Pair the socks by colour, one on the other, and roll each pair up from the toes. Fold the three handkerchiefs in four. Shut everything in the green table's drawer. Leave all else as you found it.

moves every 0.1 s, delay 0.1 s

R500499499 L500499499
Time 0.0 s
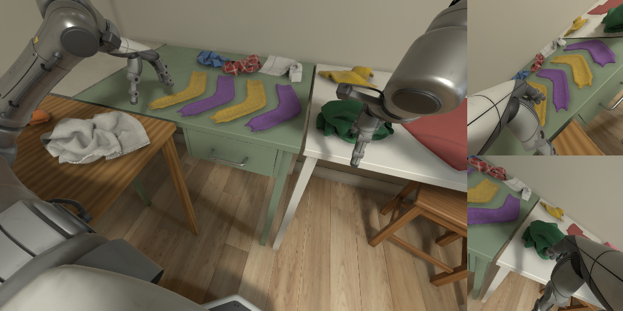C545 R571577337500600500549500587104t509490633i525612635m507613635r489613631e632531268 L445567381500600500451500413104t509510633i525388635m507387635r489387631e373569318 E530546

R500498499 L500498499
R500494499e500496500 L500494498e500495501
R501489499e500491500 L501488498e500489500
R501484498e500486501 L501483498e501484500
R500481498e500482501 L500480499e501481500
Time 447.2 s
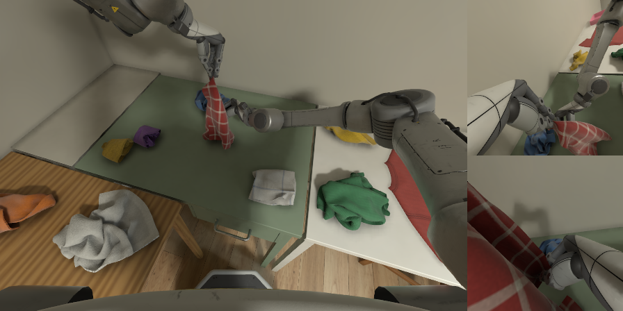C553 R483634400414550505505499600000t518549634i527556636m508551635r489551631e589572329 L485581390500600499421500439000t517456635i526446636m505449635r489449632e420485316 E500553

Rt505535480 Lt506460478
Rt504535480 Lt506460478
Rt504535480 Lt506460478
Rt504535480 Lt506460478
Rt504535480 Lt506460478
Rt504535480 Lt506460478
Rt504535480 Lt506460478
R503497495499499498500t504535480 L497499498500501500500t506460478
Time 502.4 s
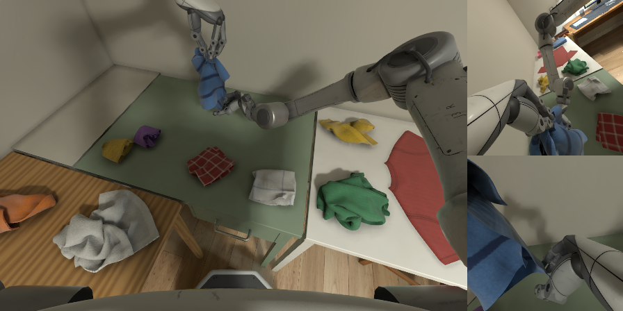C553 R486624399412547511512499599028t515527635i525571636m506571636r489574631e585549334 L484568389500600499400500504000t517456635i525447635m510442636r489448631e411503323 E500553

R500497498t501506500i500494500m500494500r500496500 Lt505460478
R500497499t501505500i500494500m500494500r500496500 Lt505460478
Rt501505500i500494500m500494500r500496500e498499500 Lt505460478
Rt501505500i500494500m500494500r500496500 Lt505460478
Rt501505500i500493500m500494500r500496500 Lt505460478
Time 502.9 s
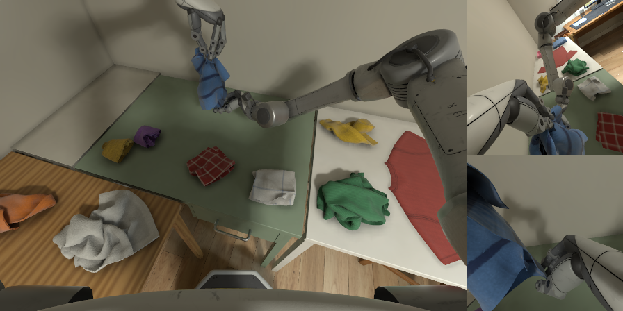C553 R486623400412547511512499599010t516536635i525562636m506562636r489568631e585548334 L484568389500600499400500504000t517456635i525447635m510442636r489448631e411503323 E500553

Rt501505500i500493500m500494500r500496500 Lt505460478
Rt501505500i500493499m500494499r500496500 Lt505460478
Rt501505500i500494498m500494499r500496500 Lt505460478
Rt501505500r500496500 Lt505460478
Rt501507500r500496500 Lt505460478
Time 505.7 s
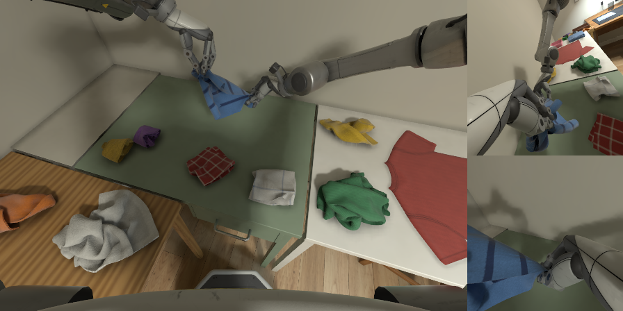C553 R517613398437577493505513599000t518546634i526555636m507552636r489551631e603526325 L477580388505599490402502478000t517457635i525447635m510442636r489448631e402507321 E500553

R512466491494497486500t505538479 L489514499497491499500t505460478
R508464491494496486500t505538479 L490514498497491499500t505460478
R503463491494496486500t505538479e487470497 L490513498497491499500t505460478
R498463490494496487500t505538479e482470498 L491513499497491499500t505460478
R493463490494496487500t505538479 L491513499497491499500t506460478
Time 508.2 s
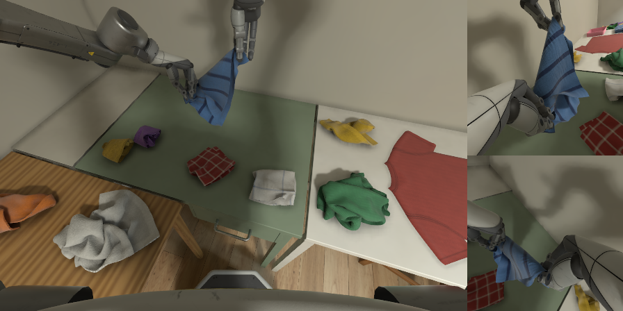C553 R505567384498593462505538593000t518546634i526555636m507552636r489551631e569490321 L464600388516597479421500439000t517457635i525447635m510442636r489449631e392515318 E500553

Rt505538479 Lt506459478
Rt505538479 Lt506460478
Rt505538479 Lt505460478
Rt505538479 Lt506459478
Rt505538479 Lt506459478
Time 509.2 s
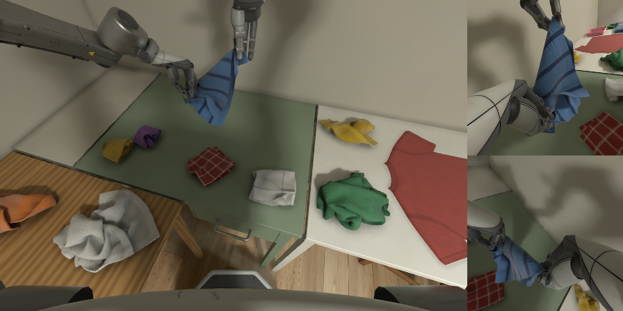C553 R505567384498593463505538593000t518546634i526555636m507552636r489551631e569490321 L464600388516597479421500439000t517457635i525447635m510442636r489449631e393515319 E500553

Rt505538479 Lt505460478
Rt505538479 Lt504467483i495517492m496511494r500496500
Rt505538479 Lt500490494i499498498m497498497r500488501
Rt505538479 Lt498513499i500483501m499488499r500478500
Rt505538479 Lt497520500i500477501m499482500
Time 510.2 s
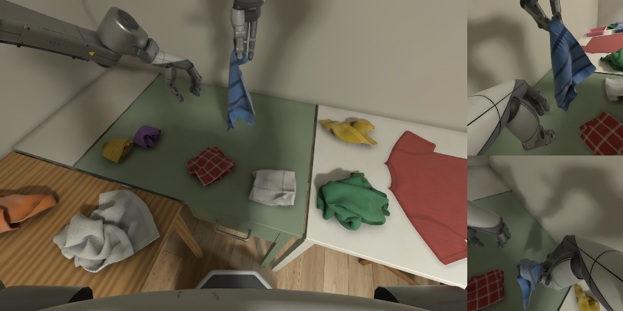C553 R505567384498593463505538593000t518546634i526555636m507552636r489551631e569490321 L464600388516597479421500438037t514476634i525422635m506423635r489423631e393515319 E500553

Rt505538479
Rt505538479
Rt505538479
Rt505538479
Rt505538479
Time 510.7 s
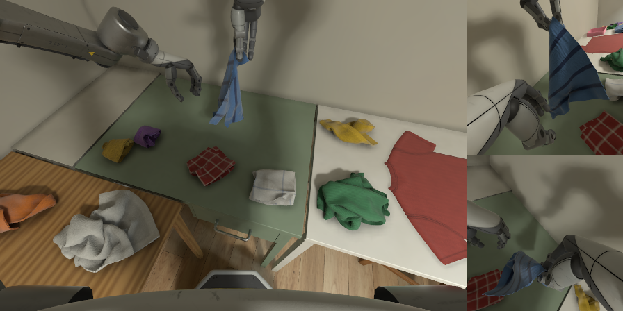C553 R505567384498593463505538593000t518546634i526555636m507552636r489551631e569490321 L464600388516597479421500438036t514475634i525423635m506423635r489423631e393515319 E500553

Rt505538479 L498496499499499499500
Rt505538479 L494492500497496498500
Rt505538479 L492491501496495497500
Rt505538479 L492492501496495496500
Rt505538479 L493495501496494496500
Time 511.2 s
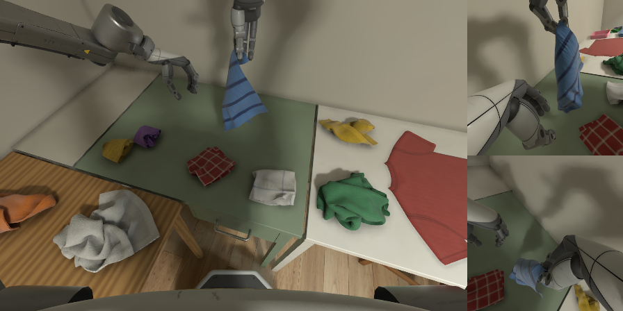C553 R505567384498593463505538593000t518546634i526555636m507552636r489551631e569490322 L462598388521595476424500435036t514475634i525423635m506423635r489423631e390515317 E500553

Rt505538479 L494496501496494496500
Rt505538479 L496499501495493495500
Rt505538479 L497501500494491492500
Rt505538479 L497505500494490491500
Rt505538479 L497507501494489490500
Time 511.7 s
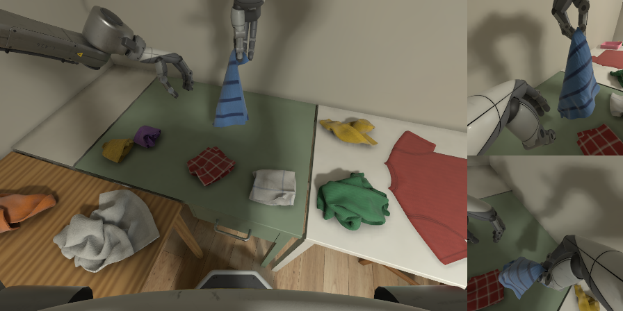C553 R505567384498593463505538593000t518546634i526555636m507552636r489551631e569490321 L459597389535589471434501425036t514475634i525423635m506424635r489423631e386519315 E500553

Rt505538479 L498509501494489490500
Rt505538479 L498511501494489490500
Rt505538479 L499514502494489490500
Rt505538479 L500516502494489490500
Rt505538479 L500519502495489490500
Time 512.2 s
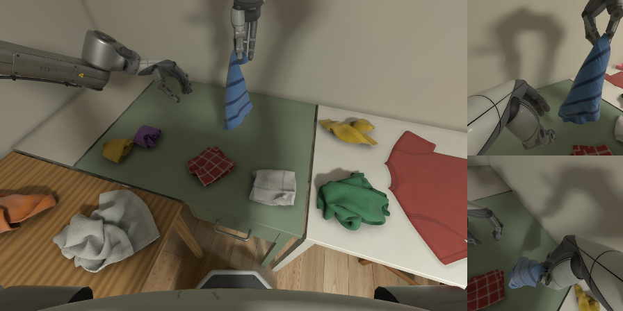C553 R505567384498593463505538593000t518546634i526555636m507552636r489551631e569490322 L459603391556577470451502413036t514475634i525423635m506424635r489423631e380530314 E500553

Rt505538479 L500521502495489490500
Rt505538479 L501524502494489490500
Rt505538479 L502525503494489490500
Rt505538479 L502518502496492492500
Rt505538479 L501507500
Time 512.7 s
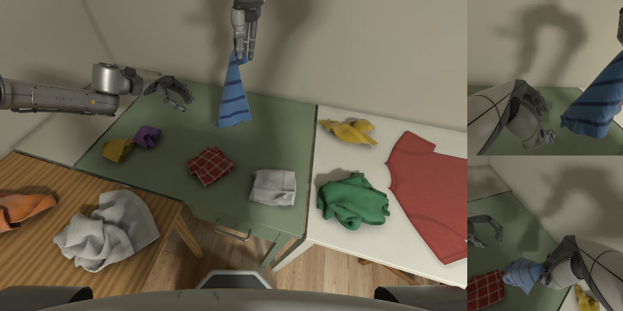C553 R505567384498593463505538593000t518546634i526555636m507552636r489551631e569490321 L459615393574562475469499405036t514475634i525423635m506424635r489423631e377547312 E500553

Rt505538479
Rt505538479
Rt505538479
Rt505538479
Rt505538479
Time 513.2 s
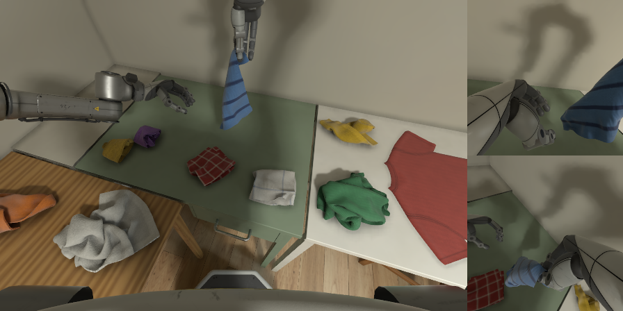C553 R505567384498593463505538593000t518546634i526555636m507552636r489551631e569490322 L459615393576561476470500404036t514475634i525423635m506424635r489423631e376547312 E500553

Rt505538479
Rt505538479
Rt505538479
Rt505538479
Rt505538479
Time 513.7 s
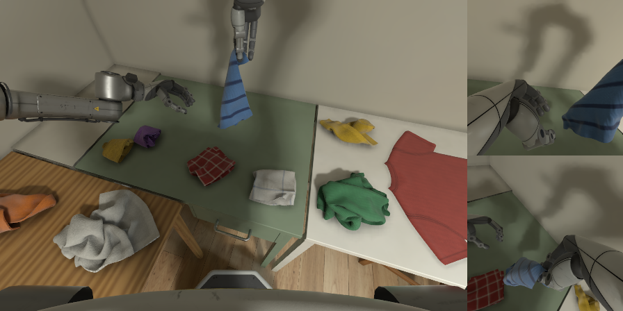C553 R505567384498593463505538593000t518546634i526555636m507552636r489551631e569490322 L459615393576561476470500404036t514475634i525423635m506424635r489423631e376547311 E500553

Rt505538479
Rt505538479
Rt505538479
Rt505538479
Rt505538479
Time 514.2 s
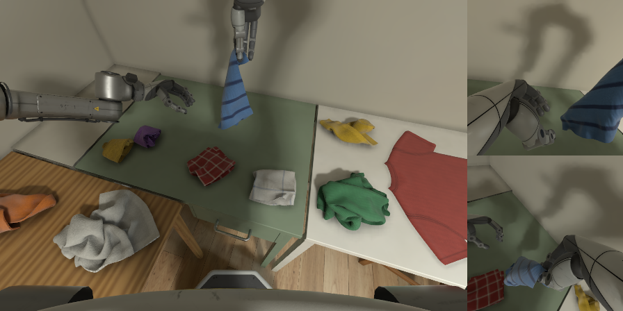C553 R505567384498593463505538593000t518546634i526555636m507552636r489551631e569490322 L459615393576561476470500404036t514475634i525423635m506424635r489423631e376547311 E500553

Rt505538479
Rt505538479
Rt505538479
Rt505538479
Rt505538479
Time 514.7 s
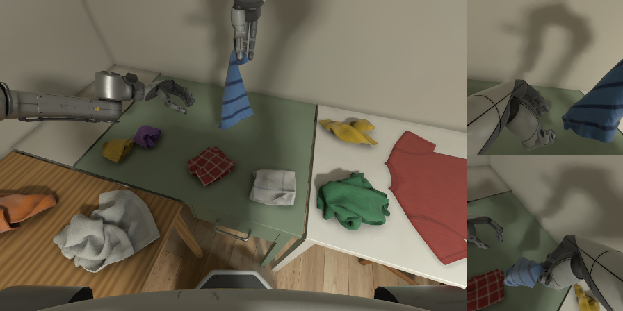C553 R505567384498593463505538593000t518546634i526555636m507552636r489551631e569490322 L459615393576561476470500404036t514475634i525423635m506424635r489423631e376547311 E500553

Rt505538479
Rt505538479
Rt505538479
Rt505538479
Rt505538479
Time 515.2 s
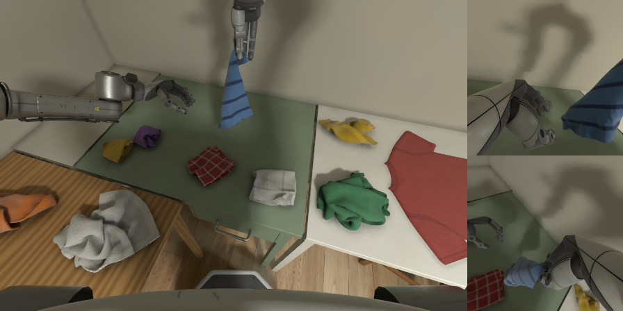C553 R505567384498593463505538593000t518546634i526555636m507552636r489551631e569490322 L459615393576561476470500404036t514475634i525423635m506424635r489423631e376547311 E500553

Rt505538479
Rt505538479
Rt505538479
Rt505538479
Rt505538479
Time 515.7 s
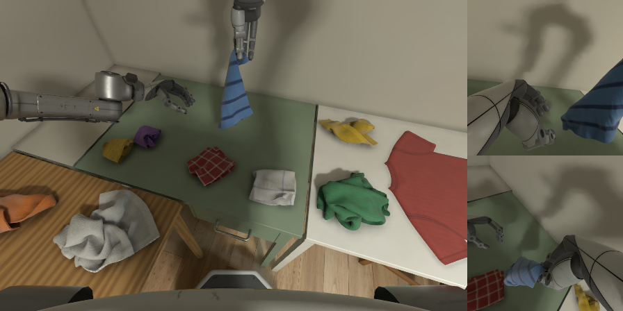C553 R505567384498593463505538593000t518546634i526555636m507552636r489551631e569490322 L459615393576561476470500404036t514475634i525423635m506424635r489423631e376547311 E500553

Rt505538479
Rt505538479
Rt505538479
Rt505538479
Rt505538479
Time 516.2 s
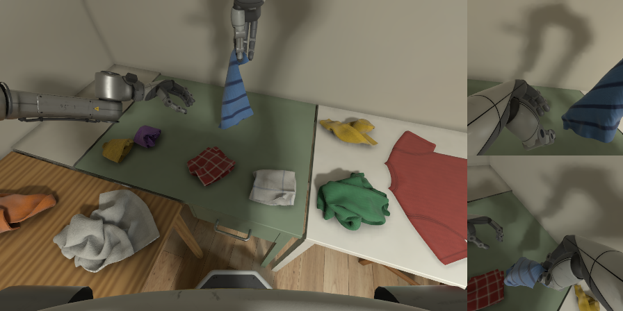C553 R505567384498593463505538593000t518546634i526555636m507552636r489551631e569490322 L459615393576561476470500404036t514475634i525423635m506424635r489423631e376547311 E500553

Rt505538479
Rt505538479
Rt505538479
Rt505538479
Rt505538479
Rt505538479
Rt505538479
Rt505538479
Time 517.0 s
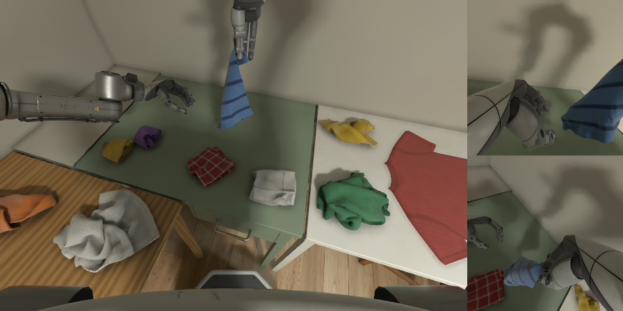C553 R505567384498593463505538593000t518546634i526555636m507552636r489551631e569490322 L459615393576561476470500404036t514475634i525423635m506424635r489423631e376547311 E500553

Rt505538479
Rt505538479
R501499499500501500500t505538479 L500498494501501503500t500498500i500501500m500502500r500502500
R499499500500504500500t505538479 L497495483504504509500t500496500m500501500
R498499500500507500500t505538479 L496492473507506514500t500501500i500499500r500501500
R497499500500510500500t505538479 L496491469507507515500t500501500i500499500
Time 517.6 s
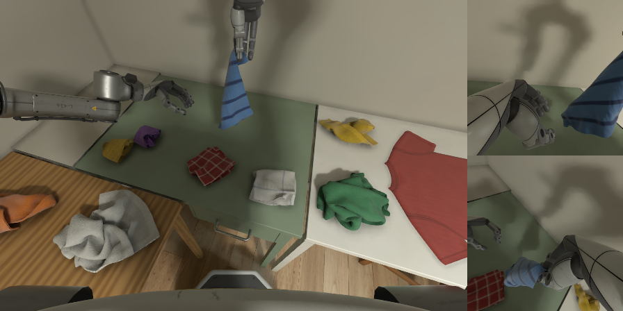C553 R504567384496593462508538592000t518546634i526555636m507552636r489551631e568489321 L458615389569568476467501406032t515473634i525424635m506425635r489425631e374541308 E500553

R497499501500511500500t505538479 L498491469507507516500t501490498i500505499m500503499
R497499502500512501500t505538479 L500491471507507516500t502480495i499511498m500506498
R497500502500513501500t505538479 L502491473507508516500t500502501i500498501m500500501
R497500502500514500500t505538479 L504491476507508516500t498509502i501497501
R496499502499514500500t505538479 L506491478507507516500i501496501m500497501
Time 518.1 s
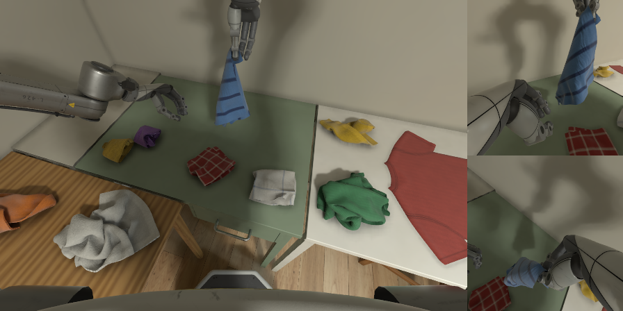C553 R502567386488592464528538588000t518546634i526555636m507552636r489551631e563489322 L456612374544588480455502411023t516466633i524427635m506427635r489425631e373522305 E500553

R495499502500515500500t505538479 L509491482507507517500
R495500502500515500500t505538479 L511491485507507516500
R495500502500516500500t505538479e483503502 L514491487508507515500
R495499502500516500500t505538479e483504502 L517491487510506514500
R495499502500516500500t505538479e484505502 L520490487511505514500
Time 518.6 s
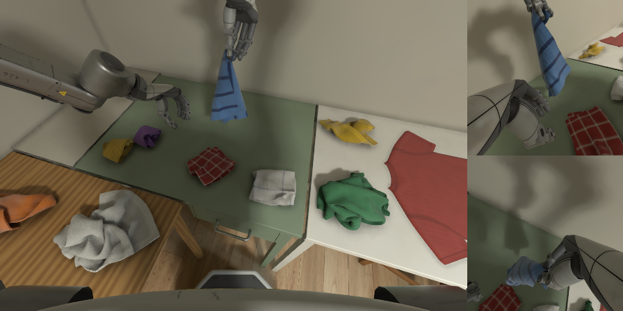C553 R498567388478592468551539576000t518546634i526555636m507552636r489551631e556490322 L460608366516598491445501417031t515473634i525425635m506425635r489425631e386502308 E500553

R495499502500516501500t505538479e485506503 L522490486510505514500e534473509
R496499502500516501500t505538479e487508504 L523490485510505514500e532479508
R495499502500515500500t505538479e490512506 L522491484510505514500e534481509
R495500501500515500500t505538479e491514507 L523491485511505513500e538481510
R495500502500514501500t505538479e490511506 L523492486511505513500e542482510
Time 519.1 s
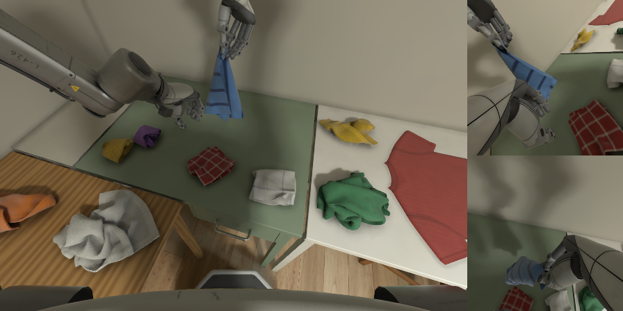C553 R495567390469592475571540558000t518546634i526555636m507552636r489551631e550492324 L470603360491599510437502422031t515473634i525425635m506425635r489424631e404489312 E500553

R496500502500513500500t505538479 L522492486510505513500e543484508
R496499501500513500500t505538479 L520492487510505514500e540489508
R496499500500512500500t505538479 L517493489511505514500e536494508
R496500500500510500500t505538479 L515495491511504513500e532499509
R497499501500509501500t505538479 L514495494510504511500e526503509
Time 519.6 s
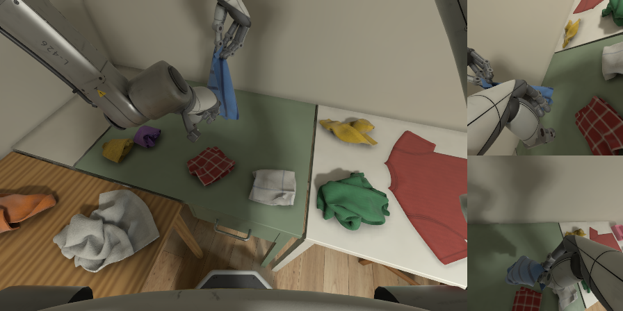C553 R491567392464592483582540540000t518546634i526555636m507552636r489551631e545495325 L479599355470590531430501429031t515473634i525425635m506425635r489424631e424483315 E500553

R498499500500507501500t505538479 L513496498510503509500e522507510
R499499499500504500500t505538479 L514496503510503508500e521510511
Rt505538479 L516497506510503509500e521512512
Rt505538479 L517497510510503509500e521514513
Rt505538479 L517497513510503509500e520516513
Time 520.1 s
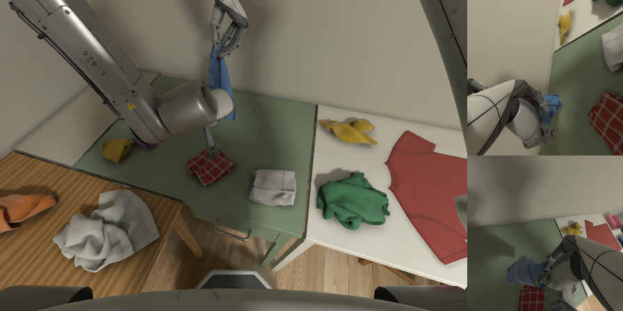C553 R490567392462591486585541533000t518546634i526555636m507552636r489551631e544495325 L486597357457577548426501433031t515473634i525425635m506425635r489424631e436487321 E500553

Rt505538479 L517497516510503509500e519518512
Rt505538479 L517498518510503508500e516521512
R501499499t505538479 L517498520510503508500e513522513
Rt505538479 L513499517509502507500e511519511
Rt505538479 L507499508505501504500e505513507
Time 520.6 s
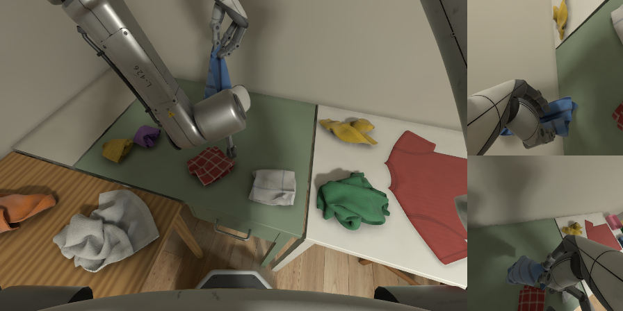C553 R490567393462591486585541533000t518546634i526555636m507552636r489551631e544496325 L494595367449559562423500437031t515473634i525425635m506425635r489424631e444497326 E500553

Rt505538479 L502499501502501501500e500506503
Rt505538479 Le498503501
Rt505538479
Rt505538479
Rt505538479
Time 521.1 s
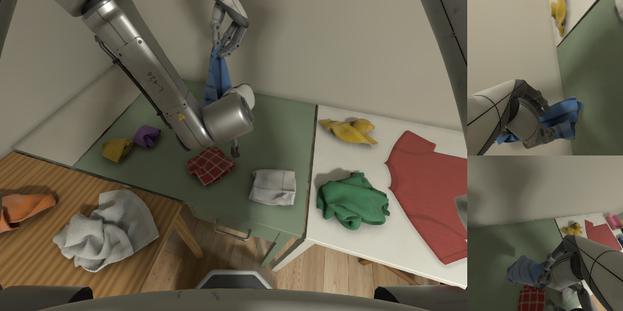C553 R490567393462591486585541533000t518546634i526555636m507552636r489551631e544495325 L495595369449556565422501437031t515473634i525425635m506425635r489424631e444497327 E500553

Rt505538479
Rt505538479
Rt505538479 L500499499
Rt505538479
Rt505538479
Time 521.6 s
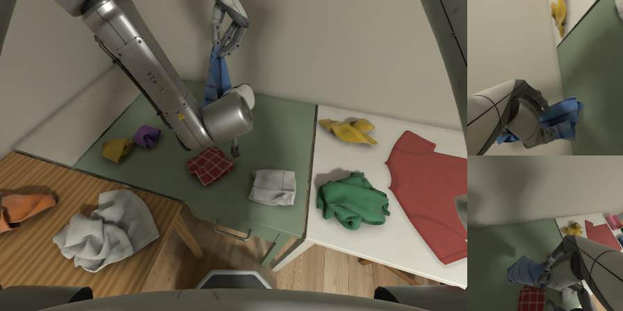C553 R490567393462591486585541533000t518546634i526555636m507552636r489551631e544495325 L495595369449556565422501437031t515473634i525425635m506425635r489424631e444497327 E500553

Rt505538479
Rt505538479
Rt505538479
Rt505538479
Rt505538479
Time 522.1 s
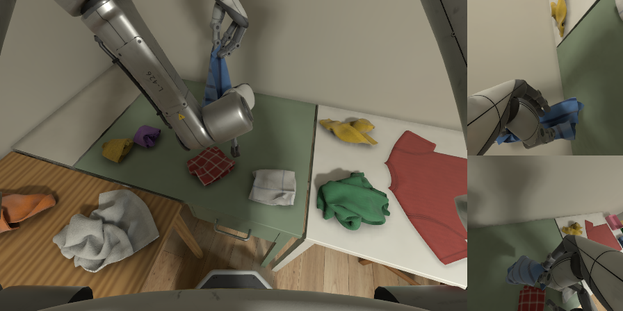C553 R490567393462591486585541533000t518546634i526555636m507552636r489551631e544495325 L495595369449557565422501437031t515473634i525425635m506425635r489424631e444497327 E500553

Rt505538479
Rt505538479
Rt505538479 L500500500
Rt505538479 L498505505501499501500e494514507
Rt505538479 L496509510502499502500e488525512
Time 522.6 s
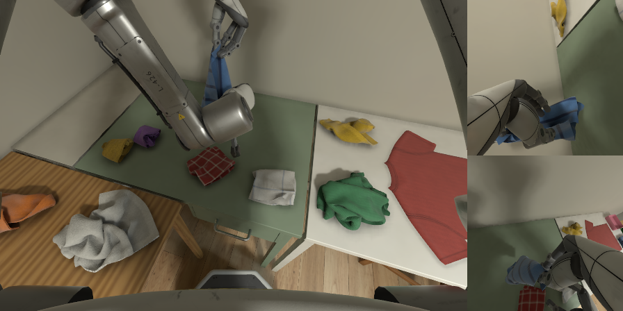C553 R490567393462591486585541533000t518546634i526555636m507552636r489551631e544495325 L495595370449556565422501437031t515473634i525425635m506425635r489424631e443499328 E500553

Rt505538479 L495511513502499502500e484529513
Rt505538479 L494511513502498501500e485528511
Rt505538479 L494510511502498501500e491522508
Rt505538479 L493509510502499502500e496516505
Rt505538479 L493509510e490518505
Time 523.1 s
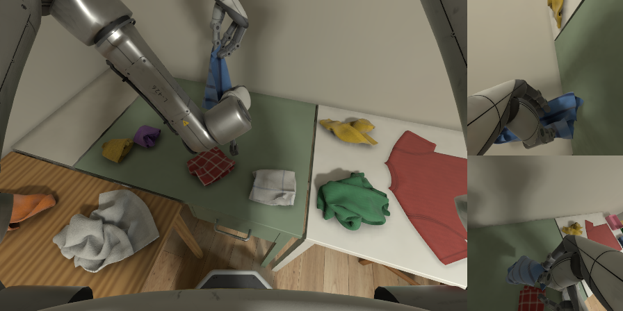C553 R490567392462591486585541533000t518546634i526555636m507552636r489551631e544495324 L492601376445553565424500435031t515473634i525425635m506425635r489424631e438511332 E500553

Rt505538479 L493509510e482523506
Rt505538479 L491508510e484518504
Rt505538479 L490508510e490511502
Rt505538479 L491507509e491509501
Rt505538479 L492505508e487511501
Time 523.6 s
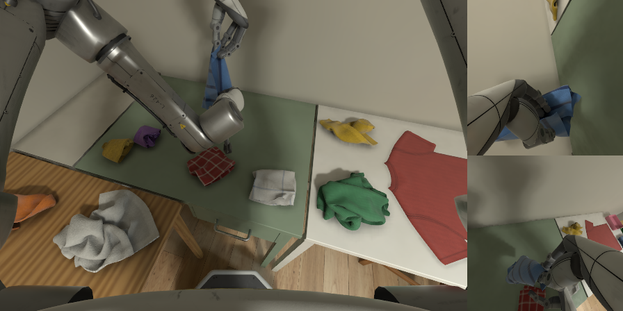C553 R490567392462591486585541533000t518546634i526555636m507552636r489551631e544495324 L487607382444552565424500435031t515473634i525425635m506425635r489424631e431518334 E500553

R501499498t505538479 L495503504e490511501
Rt505538479
Rt505538479
Rt505538479
Rt505538479
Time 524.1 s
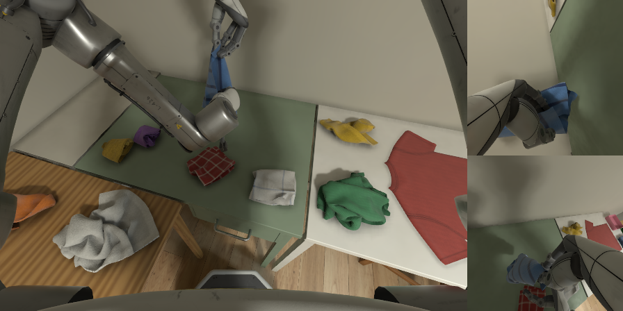C553 R490567392462591486585541533000t518546634i526555636m507552636r489551631e544495324 L485607384444552565424500435031t515473634i525425635m506425635r489424631e429520334 E500553

Rt505538479 L500499499
Rt505538479
Rt505538479
Rt505538479
Rt505538479
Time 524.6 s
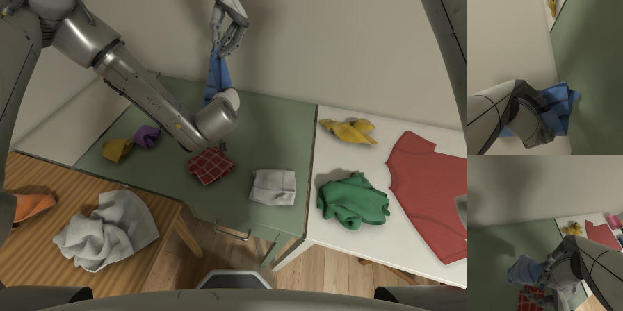C553 R490567392462591486585541533000t518546634i526555636m507552636r489551631e544495324 L485608384444552565424500435031t515473634i525425635m506425635r489424631e428520334 E500553

Rt505538479
Rt505538479
Rt505538479
Rt505538479
Rt505538479
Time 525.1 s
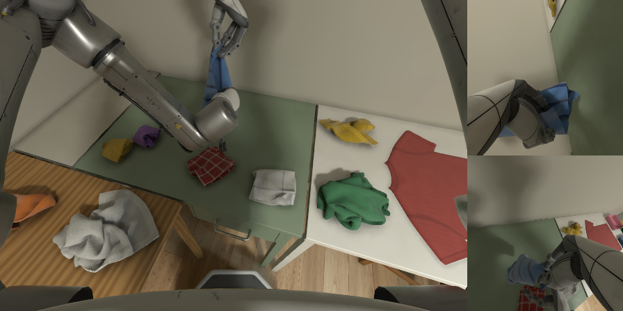C553 R490567392462591486585541533000t518546634i526555636m507552636r489551631e544495324 L485607384444552565424500435031t515473634i525425635m506425635r489424631e428520334 E500553

Rt505538479 Lr500501500
Rt505538479 Lt501497500i500503500m500504500r500504500
Rt505538479 Lt501496500i500505500m500505500r500505500
Rt505538479 Lm500505500r500505500
Rt505538479 Lt501497500i500505500m500505500r500505500
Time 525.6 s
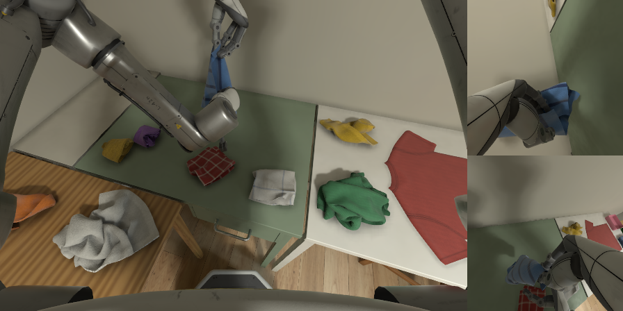C553 R490567392462591486585541533000t518546634i526555636m507552636r489551631e544495324 L485607384444552565424500435024t515470634i525429635m506430635r489429631e428520334 E500553

Rt505538479 Lt500497500i500505500m500505500r500505500
Rt505538479 Lt500497500i500505500m500505500r500505500
Rt505538479 Lt500497500i500505500m500505500r500505500
Rt505538479 Lt501497500i500505500m500505500r500505500
Rt505538479 Lt501496500i500505500m500505500r500505500
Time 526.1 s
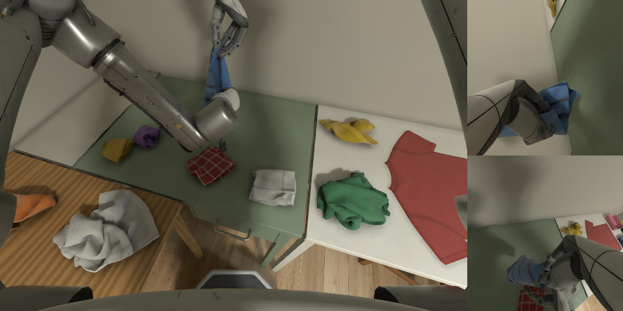C553 R490567392462591486585541533000t518546634i526555636m507552636r489551631e544495324 L485607384444552565424500435012t516466634i525437635m506437635r489437631e428520334 E500553

Rt505538479 Li500505500m500505500r500505500
Rt505538479 Lt501496500i500505500m500505500r500505500
Rt505538479 Li500506500m500505500r500505500
Rt505538479 Lt501496501i500506500m500505500r500506500
Rt505538479 Lt501496501i499506499m500505500
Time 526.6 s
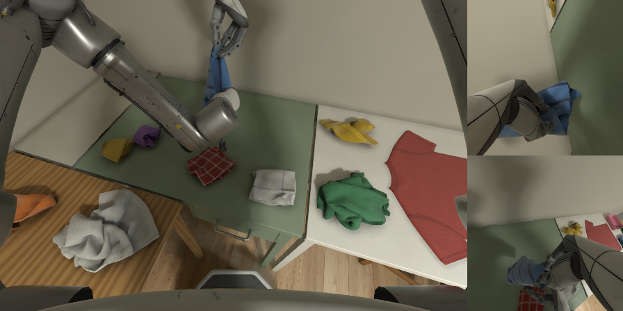C553 R490567392462591486585541533000t518546634i526555636m507552636r489551631e544495324 L485607384444552565424500435000t517460634i526444636m506445636r489445632e428520334 E500553

Rt505538479 Lt501494500
Rt505538479 Lt501492499
Rt505538479 Lt502486496i499505498m500505497
Rt505538479 Lt504472489i496513495m499509495
Rt505538479 Lt506459479i494520490m498513492
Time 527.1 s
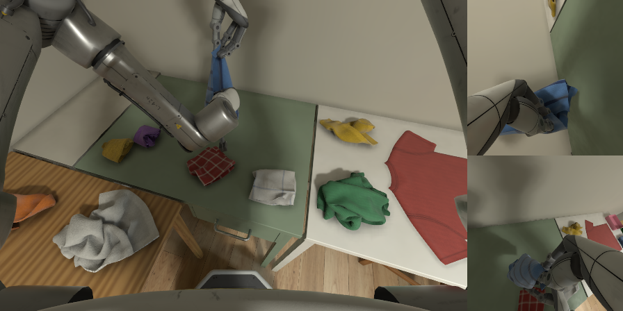C553 R490567392462591486585541533000t518546634i526555636m507552636r489551631e544495324 L485607384444552565424500435000t517459636i525448635m507447637r489448632e428520334 E500553

Rt505538479 Lt506457477i494522488m498514492
Rt505538479 Lt506458477
Rt505538479 Lt506459478m497513493
Rt505538479 Lt506459478i493521489
Rt505538479 Lt505460478m499512493
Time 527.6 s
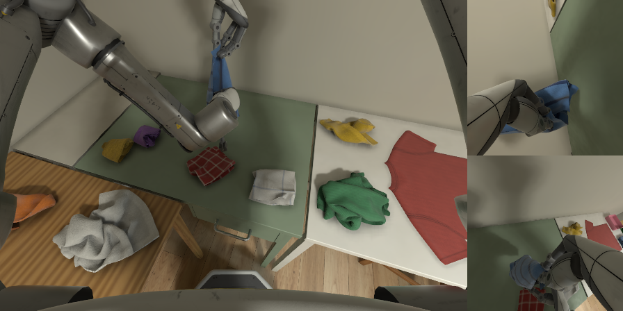C553 R490567392462591486585541533000t518546634i526555636m507552636r489551631e544495324 L485607384444552565424500435000t517456635i526448635m505449635r489448632e428520334 E500553

Rt505538479 Lt505460478
Rt505538479 Lt505460478
Rt505538479 Lt505460478
Rt505538479 Lt505460478
Rt505538479 Lt505460478
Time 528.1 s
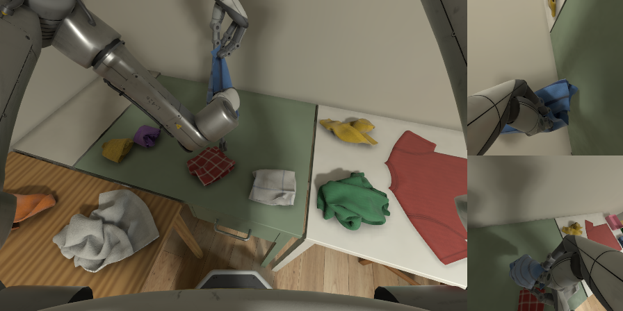C553 R490567392462591486585541533000t518546634i526555636m507552636r489551631e544495324 L485607384444552565424500435000t517456635i526448635m505450635r489448632e429520334 E500553

Rt505538479 Lt505460478
Rt505538479 Lt505460478
Rt505538479 Lt505460478
Rt505538479 Lt505460478
Rt505538479 Lt505460478
Rt505538479 Lt505460478
Rt505538479 Lt505460478
R503499498500498500500t505538479 L498498497499504501500t505460478e488503499
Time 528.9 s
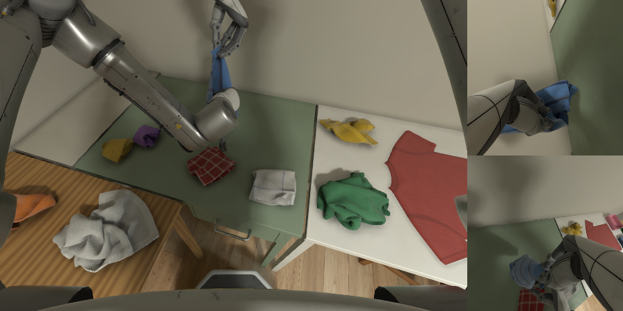C553 R490567392462591486585541533000t518546634i526555636m507552636r489551631e544495324 L485607384444552565424500435000t517456635i526448635m505450635r489448632e429520334 E500553

R506499498499495500500t505538479 L494497494497510502500t505460478e472504496
R507499497499494500500t505538479 L490497492495514503500t505460478e464500492
R506499497499494499500t505538479 L489496492495515503500t505460478e464498490
R507499497499493499500t505538479 L490495492495516503500t505460478e462500488
R508499497499493500500t505538479 L491495493495516503500t505460478e465498487
